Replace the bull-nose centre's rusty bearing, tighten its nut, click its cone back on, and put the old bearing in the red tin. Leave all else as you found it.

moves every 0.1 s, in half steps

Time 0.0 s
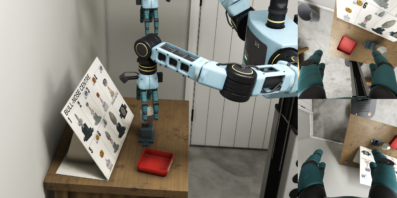C531 R504686708500600500517500401112t519434631i519566631m481566631r481434631e567638752 L503711593500600500483500599112t519566631i519434631m481434631r481566631e569666555

R503498499 L503498499
R504498502
R504498512502500501500
R504496532505502504500e514496508
R507494557507504505500e527494518
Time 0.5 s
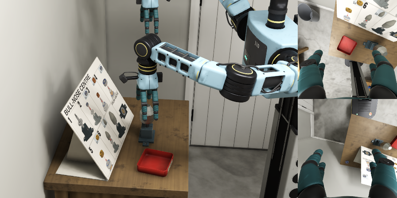C531 R504686710499600501517501401112t519434631i519566631m481566631r481434631e567638753 L503711593500600500483500599112t519566631i519434631m481434631r481566631e569666555

R514492581510506506500e541494525
R522492606512508507500e553498534
R531496625512508507500e565504542
R541506638511508505500e575510550
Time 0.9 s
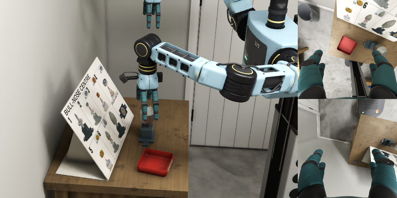C531 R507685727495600506513507401112t519434631i519566631m481566631r481434631e576638759 L503711593500600500483500599112t519566631i519434631m481434631r481566631e569666555

R553518640510506502500e580520552
R561532637e583532555
R568550625503498497500e581548555
R572566605499490493500e575562554 L503500499
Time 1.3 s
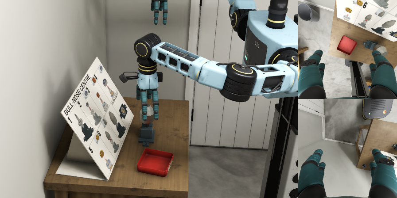C531 R516690749495599509511509401112t519434631i519566631m481566631r481434631e589643768 L503711593500600500483500599112t519566631i519434631m481434631r481566631e569666555

R571584576495482491500e564574550
R565594546493474491500e548582546
R555600514491466490500e534588540
R545600486491458490500e514592534
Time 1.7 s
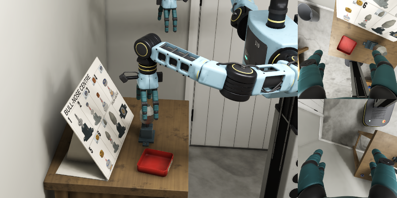C531 R525705756498600503525503403112t519434631i519566631m481566631r481434631e599655776 L503711593500600500483500599112t519566631i519434631m481434631r481566631e569666556

R533596462492452493500e496594526
R523584443494448493500e483590521
R515572431495446496500e472580515
R510558427496446498500e465566507
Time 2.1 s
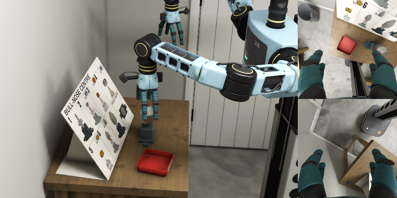C531 R529719748501600499551499414112t519434631i519566631m481566631r481434631e599669780 L503711593500600500483500599112t519566631i519434631m481434631r481566631e569666555

R505546429498448499500e464554505
R505534435499452502500e463540500
R504524443501458503500e466530499
R504516454501466503500e473520498
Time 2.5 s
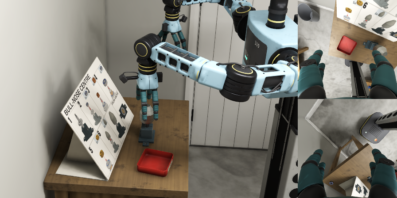C531 R529724738501600499572499430112t519434631i519566631m481566631r481434631e594676780 L503711593500600500483500599112t519566631i519434631m481434631r481566631e569666555

R505510467501476503500
R504506480502486501500
hold
hold
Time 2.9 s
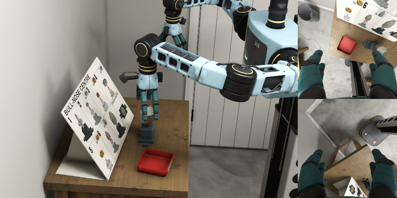C531 R529726735500600500577500436112t519434631i519566631m481566631r481434631e591678780 L503711593500600500483500599112t519566631i519434631m481434631r481566631e569666555

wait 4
R505496498
hold
hold
hold
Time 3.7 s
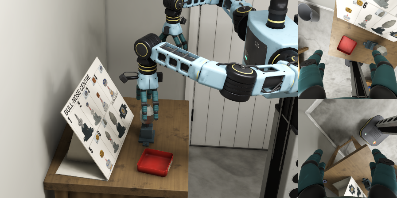C531 R530725735500600500577500436112t519434631i519566631m481566631r481434631e591678780 L503711593500600500483500599112t519566631i519434631m481434631r481566631e569666555

hold
B505501504
B516504512
B529508521
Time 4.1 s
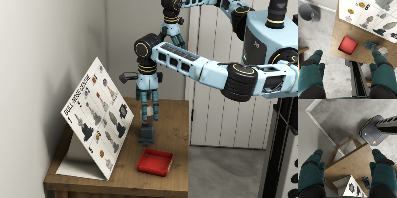C531 R525725732500600500578500438112t519434631i519566631m481566631r481434631e587678778 L502710590500600500481500598112t519566631i519434631m481434631r481566631e568666554

B539512529
B544514534
B546514535
B542513532
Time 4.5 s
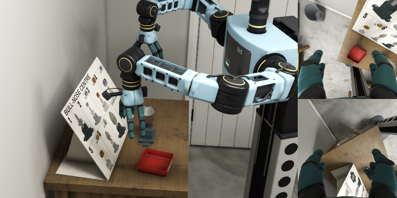C531 R500725711501600500584500446112t519434631i519566631m481566631r481434631e559678765 L490712567500600500471500596112t519566631i519434631m481434631r481566631e562666540

B534510526
B523507517
hold
hold
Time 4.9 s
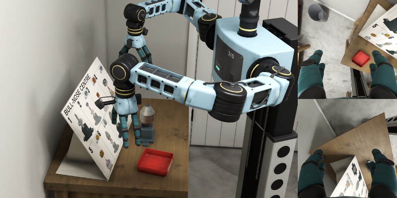C531 R491725701501600501586500449112t519434631i519566631m481566631r481434631e545677756 L487712557500600500467500595112t519566631i519434631m481434631r481566631e559666531

hold
hold
hold
hold
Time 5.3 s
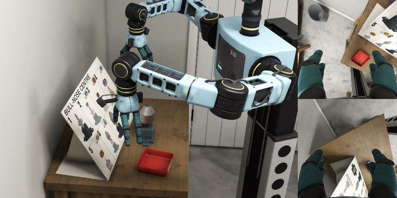C531 R491725702500600500586500449112t519434631i519566631m481566631r481434631e545678756 L487711558500600500468500595112t519566631i519434631m481434631r481566631e559666531

hold
hold
hold
hold
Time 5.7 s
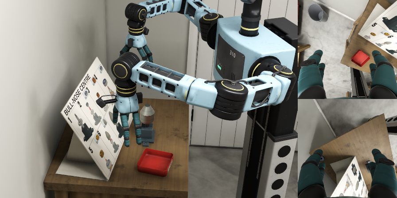C531 R491725702500600500586500449112t519434631i519566631m481566631r481434631e545677756 L488711558500600500468500595112t519566631i519434631m481434631r481566631e559666531

hold
hold
L511506543500532500500t500488500i500512500m500512500r500488500
L523510587500564500500
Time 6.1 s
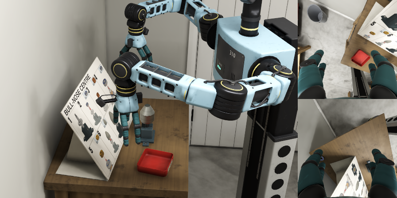C531 R491725702500600500586500449112t519434631i519566631m481566631r481434631e545678756 L488712561500600500474500597104t519560632i519439632m481439632r481561632e559666532

L531514625500592500500t500489500i500511500m500511500r500489500
L532516638500602500500t500489499i500510499m500510499r500490499
L532518645502604501500t500489500i500511500m500511500r500489500
L532518645502604501500t500489500i500511500m500511500r500489500
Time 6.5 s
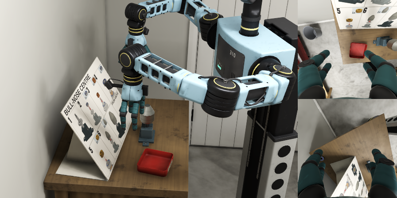C531 R491725702500600500586500449112t519434631i519566631m481566631r481434631e545678756 L492714583500600499528501596077t519546631i519452631m481452631r481548631e554667536

L533518643503606499500t500495500i500505500m500505500r500495500
L535518644503606499500t500496500i500504500m500504500r500496500
L535518644503606499500t500499500i500501500m500501500r500499500
L535518644502606501500t500493500i500511500m500511500r500489500
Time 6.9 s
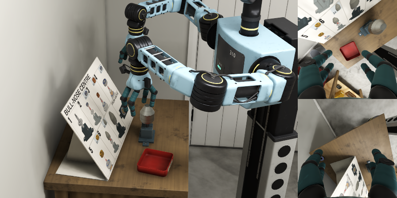C531 R491725702500600500586500449112t519434631i519566631m481566631r481434631e545678756 L497717605500600500576500564067t519541631i519457631m481457631r481543631e547669546

L533518643502606501500t500499500i500503500m500503500r500497500
L533518643502604501500t500492499i500511499m500511499r500489499
L533518641502604501500t500502500i500498500m500498500r500502500
L532516634502600501500
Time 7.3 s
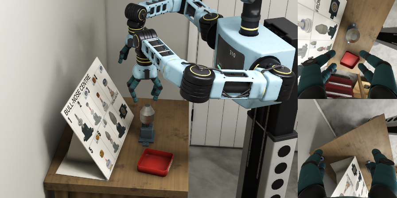C531 R491725702500600500586500449112t519434631i519566631m481566631r481434631e545678756 L501720628500600500599500512057t519537631i519464631m481464631r481536631e541670560

L525512599502574501500
Lt500502500
hold
hold
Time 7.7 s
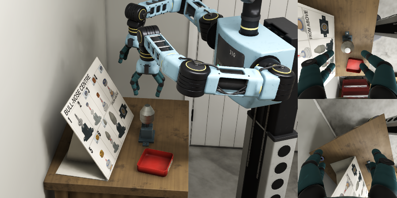C531 R491725702500600500586500449112t519434631i519566631m481566631r481434631e545678756 L504722638500600500599500487063t519540631i519460631m481460631r481540631e538671569

hold
L503498499500500500500
hold
hold
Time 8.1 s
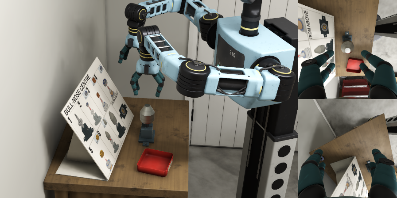C531 R491725702500600500586500449112t519434631i519566631m481566631r481434631e545678756 L504722638500600500599500487063t519540631i519460631m481460631r481540631e538671570

L504534500
L504568500
L504590500
L504592500
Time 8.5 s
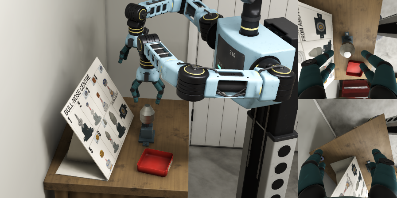C531 R491725702500600500586500449112t519434631i519566631m481566631r481434631e545678756 L504731638500600500599500487063t519540631i519460631m481460631r481540631e538675569

L503582499
L503576499
L503572499
L503566499
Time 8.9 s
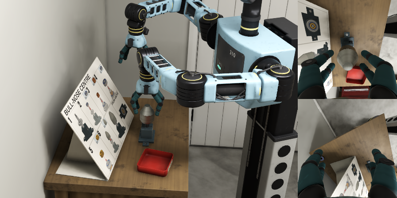C531 R491725702500600500586500449112t519434631i519566631m481566631r481434631e545678756 L504744638500600500599500487063t519540631i519460631m481460631r481540631e538681570

L504548500
hold
hold
hold
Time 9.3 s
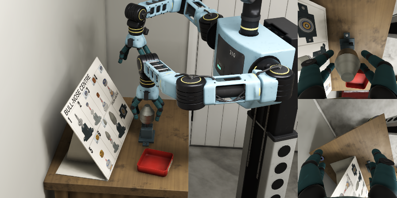C531 R491725702500600500586500449112t519434631i519566631m481566631r481434631e545678756 L504749638500600500599500487063t519540631i519460631m481460631r481540631e538684570

hold
hold
hold
L503498497
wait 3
Lt500494500i500505500m500505500r500495500
Lt500488500i500511500m500511500r500489500
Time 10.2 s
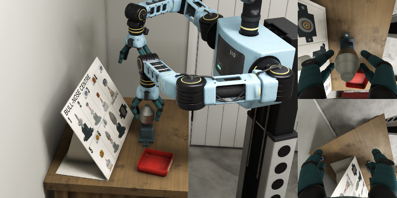C531 R491725702500600500586500449112t519434631i519566631m481566631r481434631e545678756 L504749638500600500599500487058t519537631i519462631m481462631r481538631e538684570

Lt500488500i500512500m500512500r500488500
Lt500488500i500512500m500512500r500488500
Lt500489500i500513500m500513500r500487500
Lt500491497i500514496m500515496r500486496
Lt500479492i500533486m500533486r500468486
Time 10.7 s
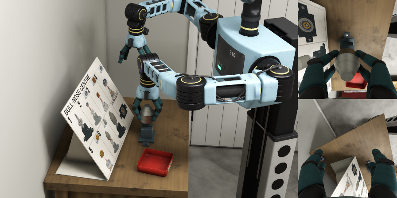C531 R491725702500600500586500449112t519434631i519566631m481566631r481434631e545678756 L504748638500600500599500487037t519526632i519472632m481472632r481527632e538684570

Lt500468484i500547471m500548471r500454472
Lt500468484i500547470m500548470r500453471
Li500547471
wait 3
L504496500
hold
hold
L504488500
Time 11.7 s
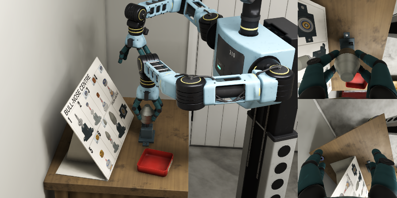C531 R491725702500600500586500449112t519434631i519566631m481566631r481434631e545678756 L504749638500600500599500487034t520524630i519474631m481474631r481526631e538684570

L504480500
L504464500
L504444500
L505430498
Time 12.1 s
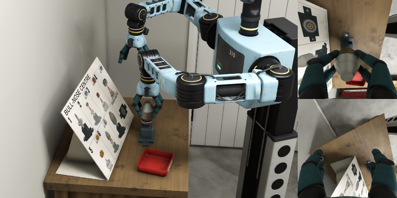C531 R491725702500600500586500449112t519434631i519566631m481566631r481434631e545678756 L504744638500600500599500487033t520523630i519474631m481474631r481526631e538682569

L507418494
L529422475t498471486
L558440452
L588468428e525474413
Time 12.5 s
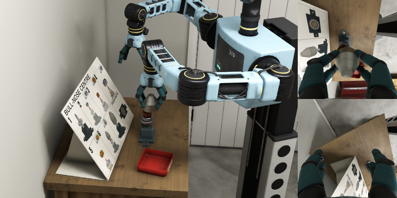C531 R491725702500600500586500449112t519434631i519566631m481566631r481434631e545678756 L509733635500600500599500487033t521523630i519474631m481474631r481526631e539677565

L604494413e534490395
L604530413e537504405
L594564424
L568602445
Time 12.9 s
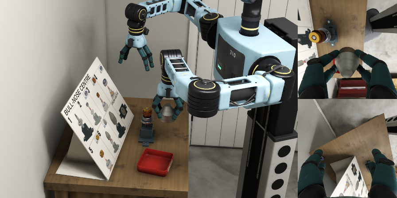C531 R491725702500600500586500449112t519434631i519566631m481566631r481434631e545677756 L524738622499600500599501487033t521523630i519474631m481474631r481526631e544676549

L541624467
L521640485
L512640492i501546471m501547471r501454471
L508614497i501546471m501547471r501454471
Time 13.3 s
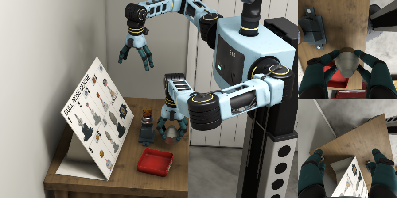C531 R491725702500600500586500449112t519434631i519566631m481566631r481434631e545678756 L527760619500600500599500487033t521523630i519474631m481474631r481526631e546686546

L506582496t497471487i501546471m501547471r501454471
L505550498i501546471m501547471r502454471
L504530500i502546471m502547470r502454471
L504514500i502546471m502547470r502454471
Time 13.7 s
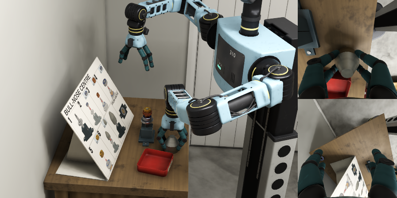C531 R491725702500600500586500449112t519434631i519566631m481566631r481434631e545677756 L527768619500600500599500487033t520524630i519474631m481474631r481526631e546691548

L503510499i502546471m502547471r502454471
Li502546471m502547471r502454471
Li502546471m502547471r502454471
Li502546471m502547471r502454471
Li502546471m502547471r502454471
L503510499t499477491i502537481m502538481r502463481
L503504499t499492498i501514496m501514496r501486496
L503492499t500501500i500499500m500499500r500501500
L503454499t500503500i500497500m500497500r500503500
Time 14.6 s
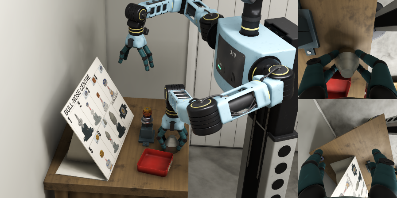C531 R491725702500600500586500449112t519434631i519566631m481566631r481434631e545678756 L528768619500600500599500487034t520524630i519474631m481473631r481527631e546691548

L503412499t500505500i500495500m500495500r500505500
L503374499t499508501i500493500m500494500r500506500
L502362501500502500500r500505500
L493362506498508499500t499504501i500497500m500497500r500503500
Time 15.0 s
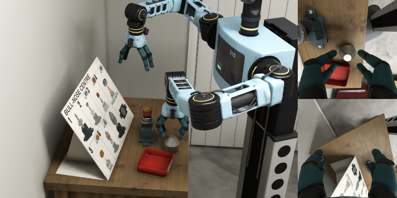C531 R491725702500600500586500449112t519434631i519566631m481566631r481434631e545678756 L527753619499600500599501487050t520533631i519467631m481467631r481533631e546684545

L479368515498518499500t499501500m500499500
L462390524499530497500
L450418532501540498500
L444446536501546498500
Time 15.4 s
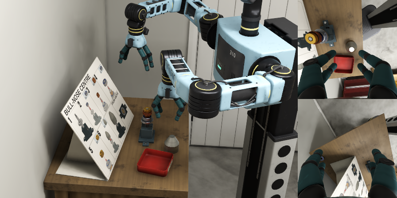C531 R491725702500600500586500449112t519434631i519566631m481566631r481434631e545678756 L522735622500600500597500474051t519534631i519466631m481466631r481534631e544676549

L442468537500548500500
L440484536500548500500
L440492536501548503500
L439496538501548503500
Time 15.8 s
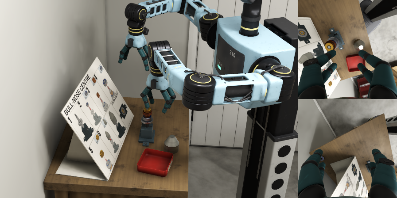C531 R491725702500600500586500449112t519434631i519566631m481566631r481434631e545678756 L512731628501600500586499450051t519534631i519466631m481466631r481534631e541675557

L440500536501546503500
L443516533501544503500
L452532528501538503500
L468532520501526503500
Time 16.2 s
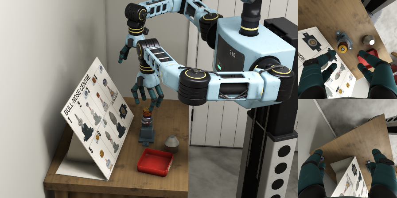C531 R491725702500600500586500449112t519434631i519566631m481566631r481434631e545678756 L504732633501600500573499432051t519534631i519466631m481466631r481534631e538676566

hold
hold
hold
hold
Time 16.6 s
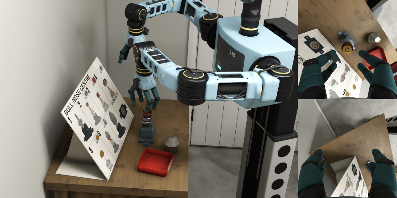C531 R491725702500600500586500449112t519434631i519566631m481566631r481434631e545678756 L501735635500600500567500426051t519534631i519466631m481466631r481534631e538678568

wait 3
L503500497
L503502497
hold
L503500499
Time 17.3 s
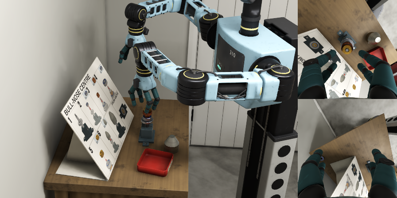C531 R491725702500600500586500449112t519434631i519566631m481566631r481434631e545678756 L501736635500600500567500426051t519534631i519466631m481466631r481534631e538678567

hold
hold
L503516499t500488500i500512500m500512500r500488500
L501534498
L501544498t500495500i500505500m500505500r500495500
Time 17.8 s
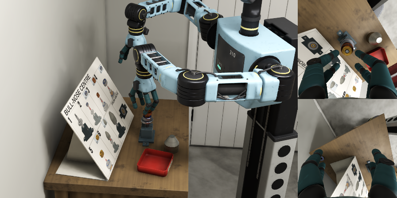C531 R491725702500600500586500449112t519434631i519566631m481566631r481434631e545678756 L500739635500600500567500426033t519524631i519475631m481474631r481525631e538679568

L501540498500500500500t500496499i500507498m500507498r500493498
L503526499t500498500i500503500m500504500r500497500
Lt500496499i500506499m500506499r500494499
Lt500495499i500507498m500507498r500493498
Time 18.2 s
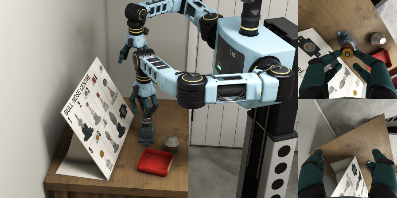C531 R491725702500600500586500449112t519434631i519566631m481566631r481434631e545678756 L500743635500600500567500426028t519522631i519478631m481479630r481521630e538681568

hold
Lt500495499i500508498m500505499r500495499
hold
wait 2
L503496499t500498500i500504500
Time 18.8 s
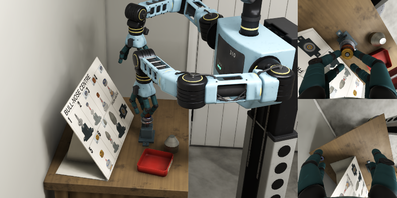C531 R491725702500600500586500449112t519434631i519566631m481566631r481434631e545678756 L500743635500600500567500426027t519521630i519479630m481485629r481515629e538681568

L504490500t500501500i500499500m500499500r500501500
hold
L504492500
Lt500499500i500501500m500496500r500503500
